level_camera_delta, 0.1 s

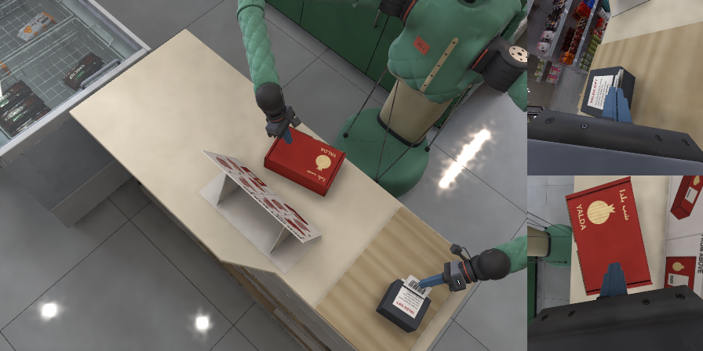R 156 1358 780, 37 91 -20, -47 0 -88, 0. L 566 1386 296, -80 57 -16, 40 71 58, 0. Base. Camera 1499, 5 90 43, 100 -5 0

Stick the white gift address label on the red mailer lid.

R500500500 L500500500500500500503 B500500500
